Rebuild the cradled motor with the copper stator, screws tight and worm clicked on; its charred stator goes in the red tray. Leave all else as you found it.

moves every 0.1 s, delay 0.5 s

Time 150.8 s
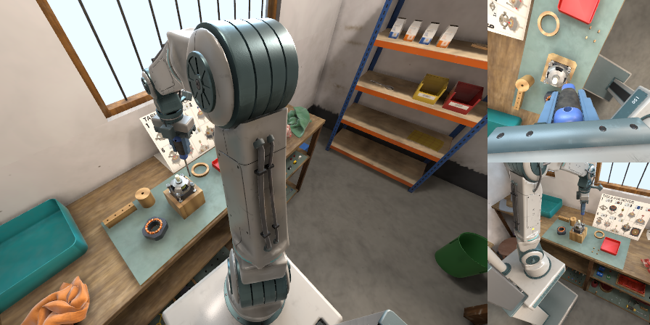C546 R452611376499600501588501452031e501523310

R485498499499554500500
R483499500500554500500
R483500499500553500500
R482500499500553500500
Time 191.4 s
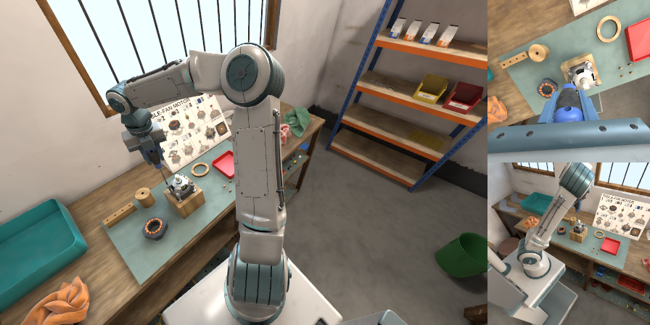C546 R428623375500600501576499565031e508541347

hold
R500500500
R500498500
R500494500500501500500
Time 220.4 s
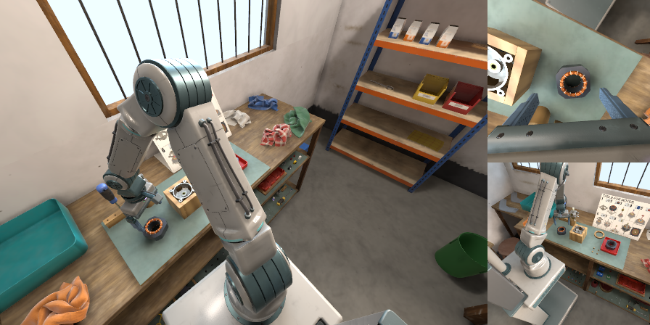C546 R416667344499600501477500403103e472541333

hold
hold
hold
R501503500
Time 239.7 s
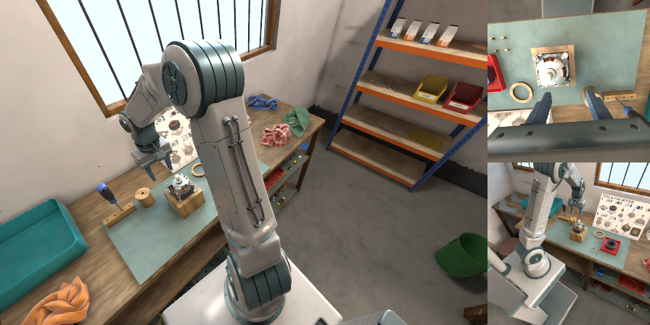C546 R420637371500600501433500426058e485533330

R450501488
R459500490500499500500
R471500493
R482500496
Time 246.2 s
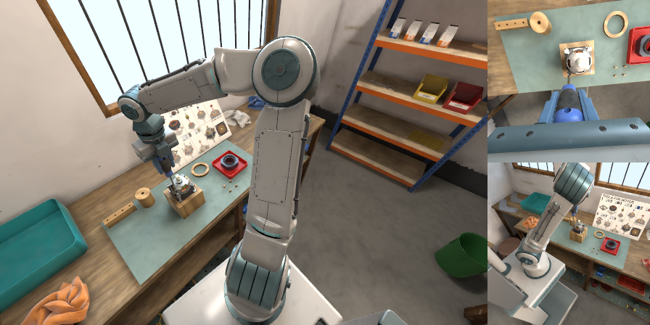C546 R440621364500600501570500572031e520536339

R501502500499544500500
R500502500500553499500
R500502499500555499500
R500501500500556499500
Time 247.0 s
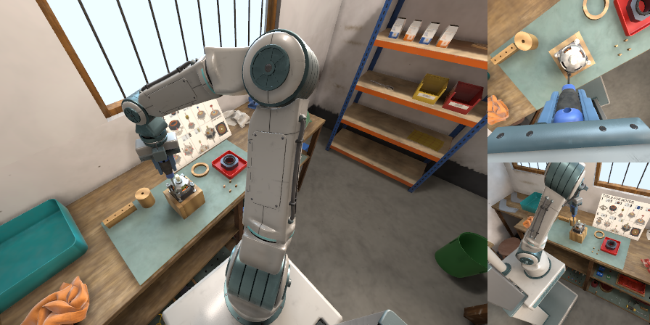C546 R440623364499600501600501505031e514530329

hold
R500501501500502500500
hold
hold
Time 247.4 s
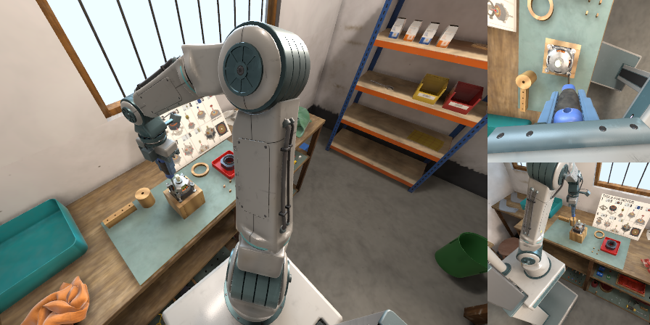C546 R440623364499600501578501438031e507526321

R500501500500521500500
R499501500500543500500
R499501500500552500500e493498494
R499501500500553500500
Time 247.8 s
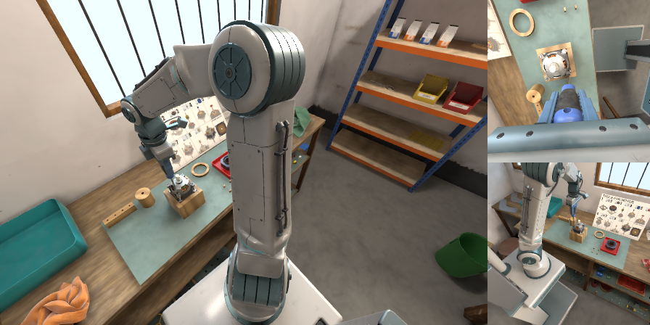C546 R440623364499600501565501424031e506526320

R500501501500553500500
R499501501500553500500
R499501501500553500500
R500501501501552500500
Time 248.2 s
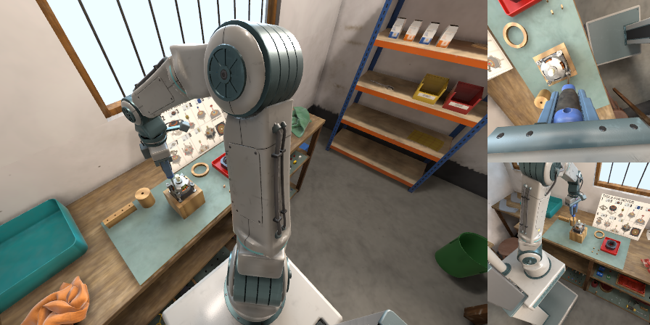C546 R440623364500600501528501404031e504525318

R500501500501553500500
R500501501501553500500
R500501501500553500500
R500501501500553500500
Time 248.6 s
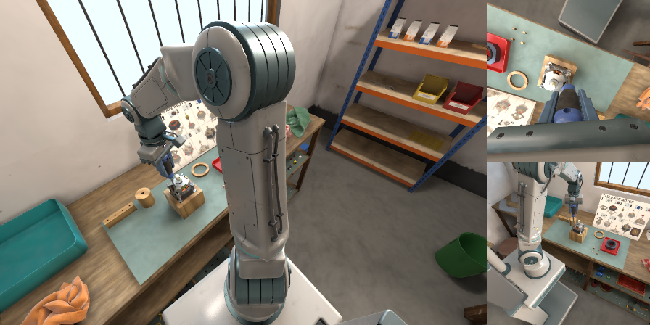C546 R440623364500600500451500413031e501524315

R500501500501553500500e499500498
R501501500501553500500
R501501501500552500500
R500501501500552499500
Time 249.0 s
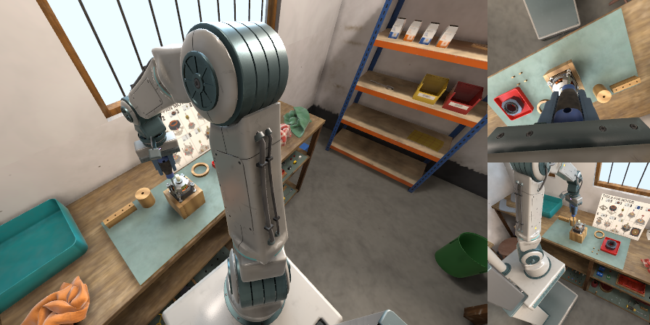C546 R440623364500600500403500474031e499524313

R500501500500553499500
R501501500501549499500
R501497500501531500500
R501494500500507499500
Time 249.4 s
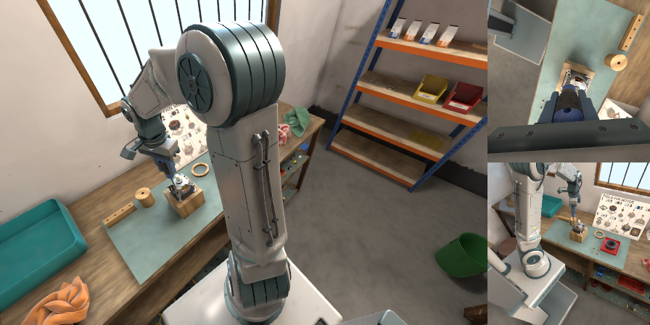C546 R440623364499600501414499551031e498524312

R501494501500479499500
R500497501500458500500
R500499501500449500500
R500500501500447500500
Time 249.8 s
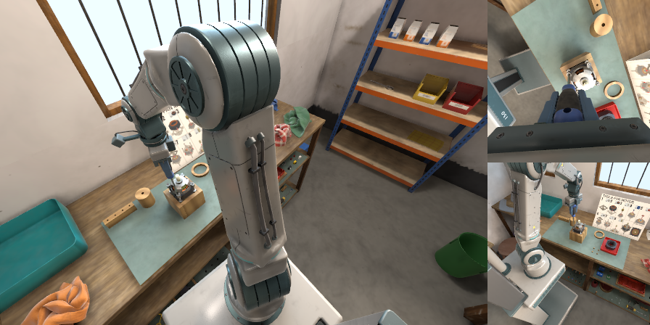C546 R440623364499600501470499595031e497523310

R500500500500447500500
R500500500500448500500e505500505
R500500500500448500500
R500500500499447500500
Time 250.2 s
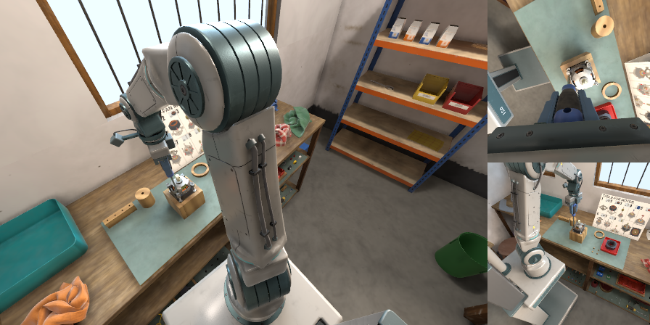C546 R441621364500600501437499577031e498523310

R500500500499447500500
R500500500500447500500
R500500500500447500500
R500499500500447500500
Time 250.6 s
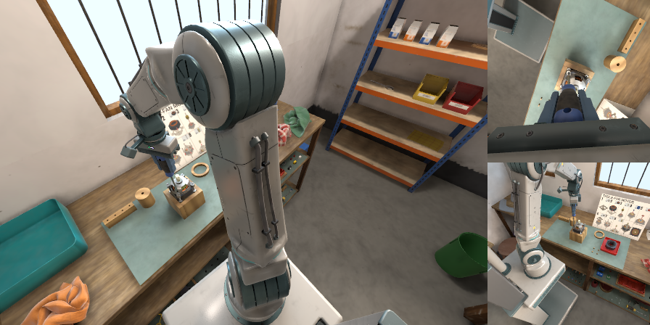C546 R441622364500600501400500509031e499524312

R500499500500447500500
R500500500500447500500e507502507
R500500500500447500500
R500500500500447500500
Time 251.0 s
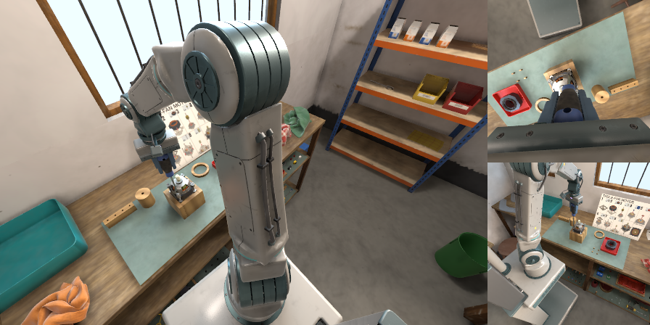C546 R440622364500600501424500434031e500524313

R500499499500448501500
R500499500500448501500
R501500500500447500500e510503512
R500500500500447500500
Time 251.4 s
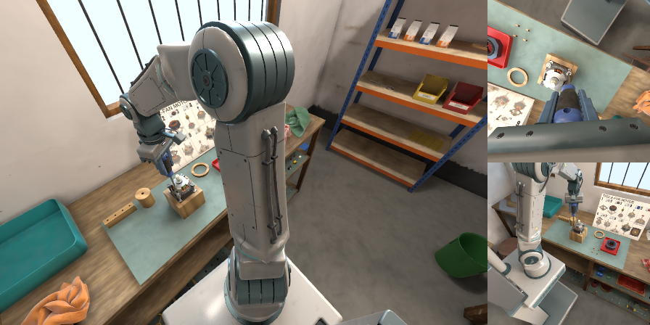C546 R440622364500600501495501400031e503525316

R500500500500447500500
R500500500500447500500
R500500500500447500500
R500500500500451500500
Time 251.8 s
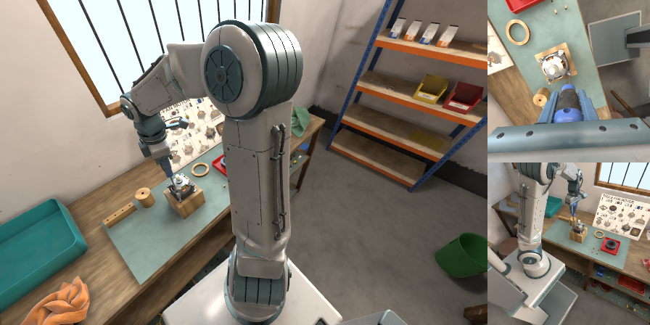C546 R440622364500600501575501433031e506526319

R501504500500470500500
R501508500500489500500
hold
hold
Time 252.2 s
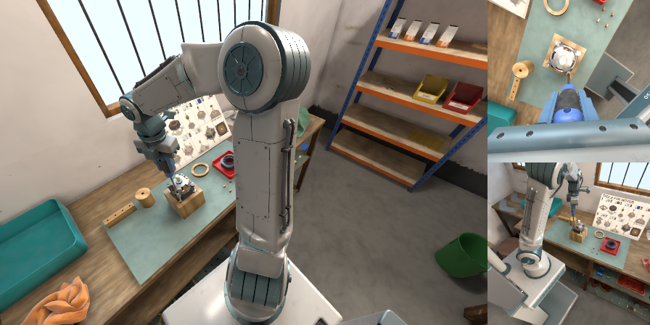C546 R440622364500600501600500497031e511528326

R500501500
hold
R500501500500504500500
R500501500500523500500
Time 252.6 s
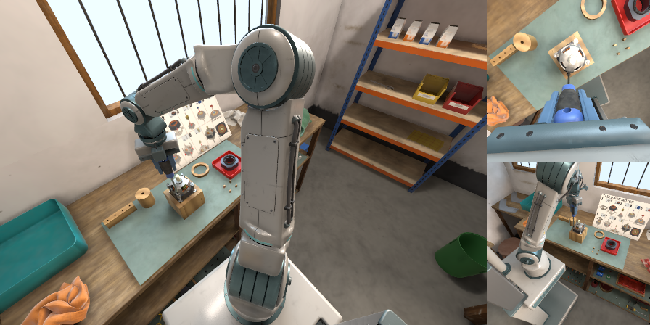C546 R440624364500600501594500535031e513530329

R499501500500543500500
R499501500500552500500
R499501500500554500500
R499501500500555500500
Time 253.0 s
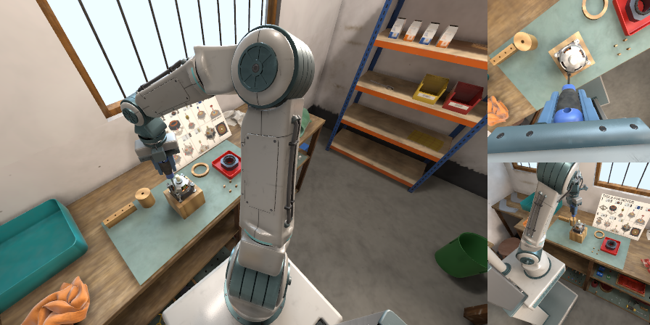C546 R440624364500600501595500533031e513530329

R499501500500555500500e491497490
R499501500500554500500
R500501501500554500500
R500501501501554500500
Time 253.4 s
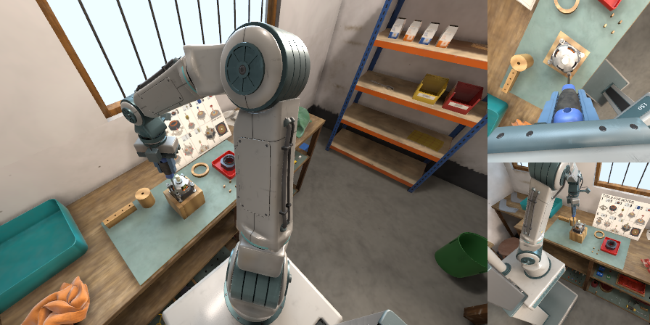C546 R440624364500600501596501473031e507527322

R500502500501554500500
R500502501501554500500
R500502501500554500500
R500502501500554500500
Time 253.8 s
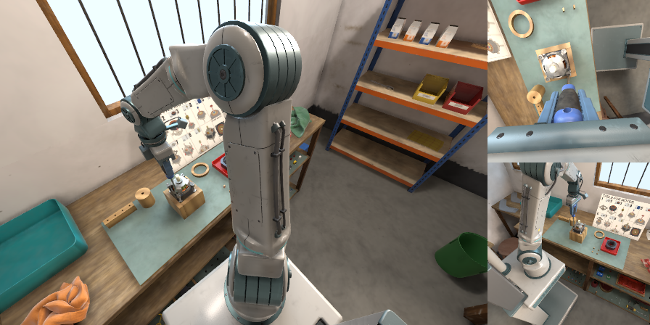C546 R440624364500600501547501412031e503525318

R500502501501554500500
R500502500501554500500e498500497
R500502501501554500500
R501502501500554500500
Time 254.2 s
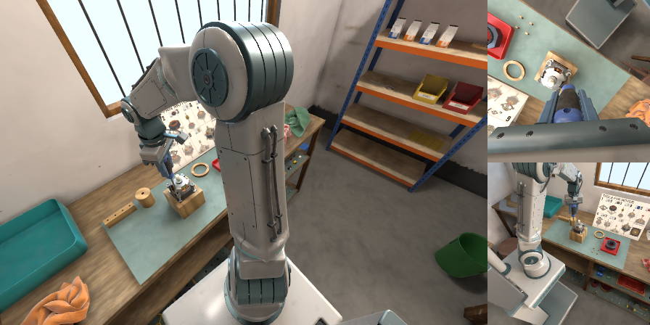C546 R440624364500600501469501405031e500524315

R500502501500554500500
R500502500501554499500
R500502500501554499500
R501502500500554500500
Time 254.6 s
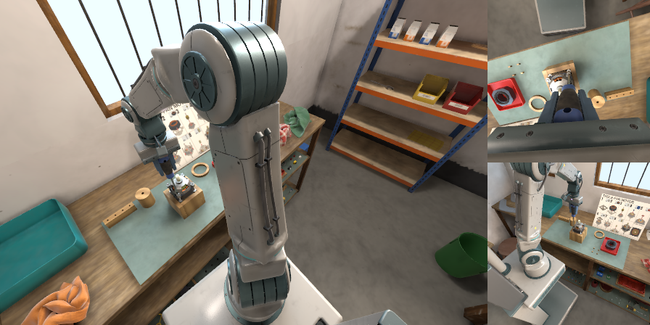C546 R440623364500600501410500457031e499524313

R501502500500554500500
R500502500500554499500
R500501500500551499500
R501497500500532500500
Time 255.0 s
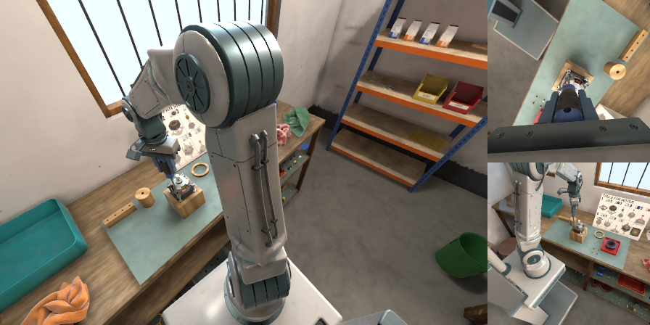C546 R440623364500600501406500535031e497524311

R501494500500508500500
R501494500500480499500
R500497501500458500500
R500500502500449500500e504500506
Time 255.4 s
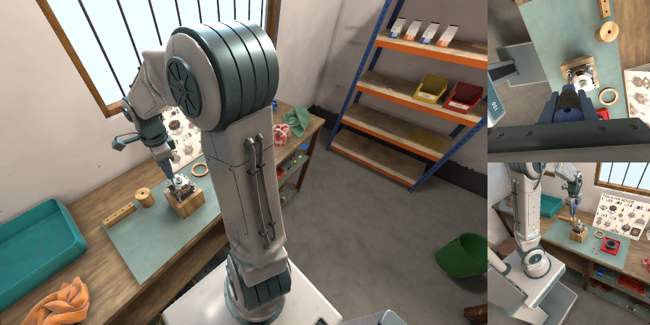C546 R440623364500600501460499592031e496524310

R501500501500448500500
R500500500500447500500
R500500500500447500500
R500499500500447500500
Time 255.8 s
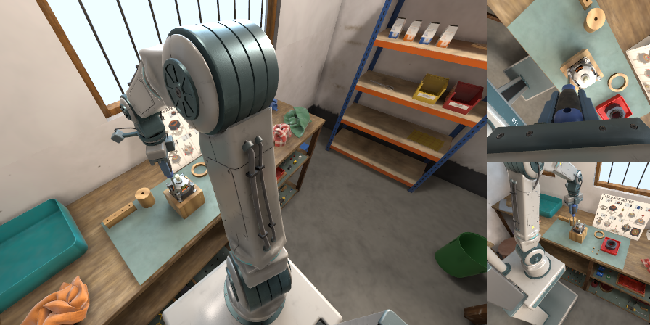C546 R441622364500600501456499590031e497523309

R500499501500447500500
R500500501500447500500
R500500500500447500500
R500500500500447500500
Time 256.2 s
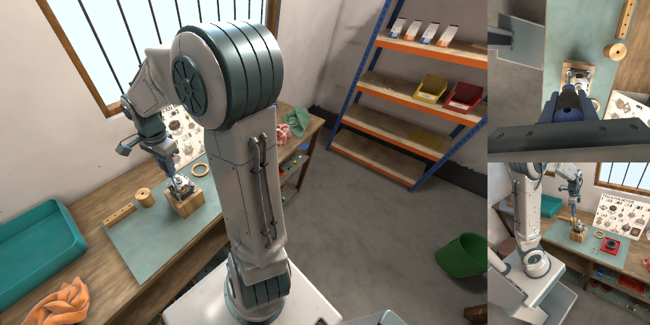C546 R440622364500600501405500532031e498524311

R500500500500447500500e505502506
R500500500500448500500
R500500500500448500500
R499499500500447500500
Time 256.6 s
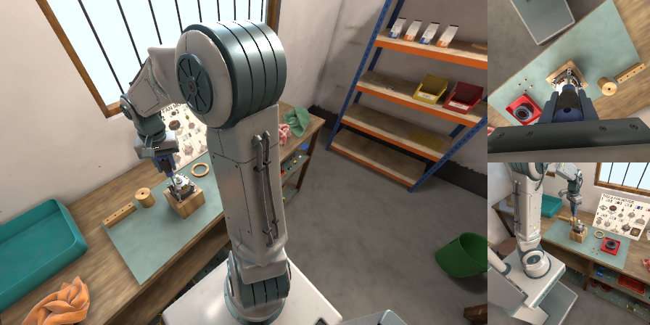C546 R441622364500600501411500454031e499524312

R499499500500447500500
R500500500500447500500
R501500499500447500500e508502508
R500500499500447500500
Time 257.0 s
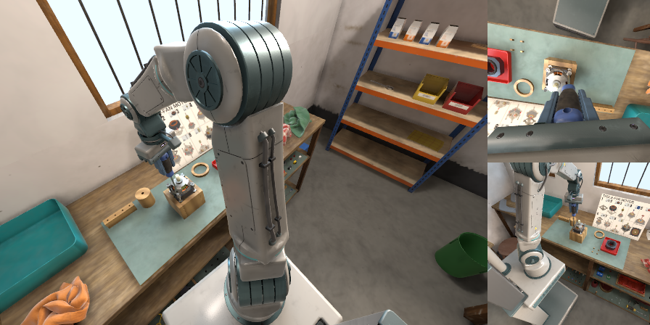C546 R440622364500600501480501402031e501524314

R500500500500447500500
R499500500500447500500
R500499500500447501500
R501499500500447501500
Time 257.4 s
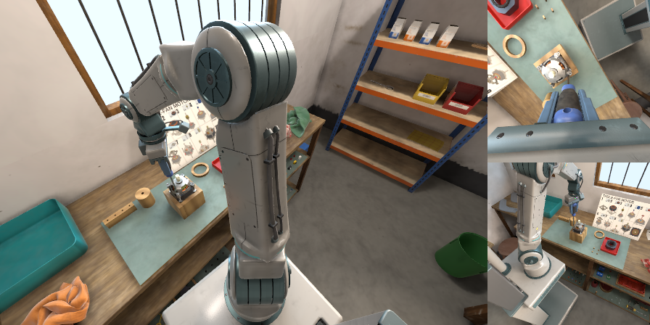C546 R440622364500600501548501412031e504525317

R501501500500451500500e512506516
R500504500500470500500
R500507500500489500500
R500505499
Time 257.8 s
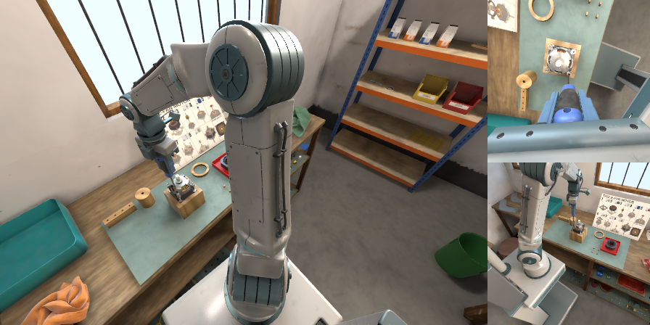C546 R440622364499600501599501483031e507526321

hold
R500501500
hold
R500501500500504500500
